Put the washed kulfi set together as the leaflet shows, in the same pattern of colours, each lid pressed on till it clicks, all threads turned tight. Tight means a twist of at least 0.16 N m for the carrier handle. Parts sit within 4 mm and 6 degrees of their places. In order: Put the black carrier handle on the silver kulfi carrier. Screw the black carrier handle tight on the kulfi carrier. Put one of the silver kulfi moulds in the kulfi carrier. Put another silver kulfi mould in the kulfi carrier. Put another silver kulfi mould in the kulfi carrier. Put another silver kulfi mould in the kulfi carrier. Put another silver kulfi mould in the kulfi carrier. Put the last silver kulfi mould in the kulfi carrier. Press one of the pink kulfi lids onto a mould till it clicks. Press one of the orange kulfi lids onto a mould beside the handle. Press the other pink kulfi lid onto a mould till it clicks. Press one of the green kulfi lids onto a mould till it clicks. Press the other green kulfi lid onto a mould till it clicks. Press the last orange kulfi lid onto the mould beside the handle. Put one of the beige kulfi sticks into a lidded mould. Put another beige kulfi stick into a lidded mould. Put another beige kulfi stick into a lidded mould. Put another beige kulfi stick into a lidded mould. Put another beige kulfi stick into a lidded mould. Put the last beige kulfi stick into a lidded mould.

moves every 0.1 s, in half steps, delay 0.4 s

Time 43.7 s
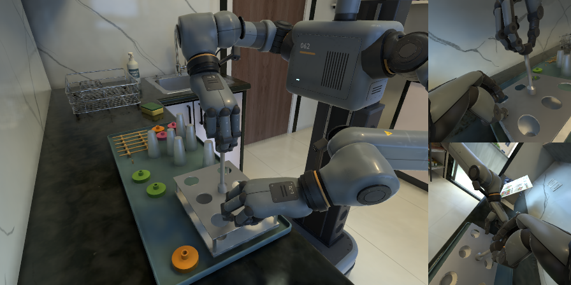C529 R502562360499600501527501404021t515527623i525565625m506564624r487540561e492518470 L512590338462586534592532522022t517472623i525434625m506433624r487460567e641556344

R501502498501604502500
R501502496502606501500r500501499
R499500496502606501500
R499502496502604501500e560486418
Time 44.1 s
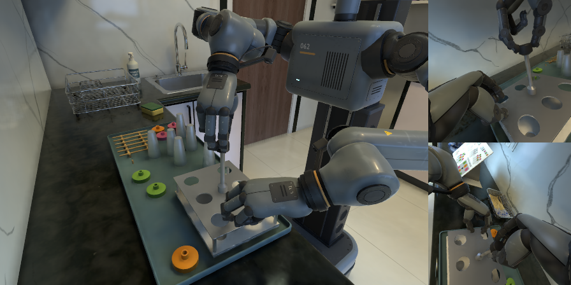C529 R502562360501600500459501409020t516527623i525565625m506564624r487540558e492513472 L512590338462586533592532522022t517472624i525434625m506433624r487460567e641556344

R499500496502604501500r500501499e571486415 Lt498504501
R498500494502606501500
R501500496502582501500e570502434
R501500496502540501500
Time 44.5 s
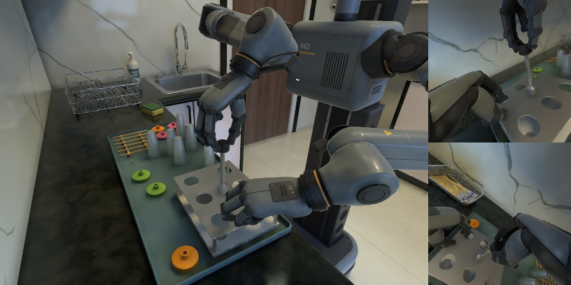C529 R502561360501600500407501464021t516527623i525565625m506564624r487542557e499511459 L512590338462586533592532522022t517472624i525434625m506433624r487460567e640556344

hold
Rt505517495 Lt498505501
hold
Rt502509498i500495498m500496498
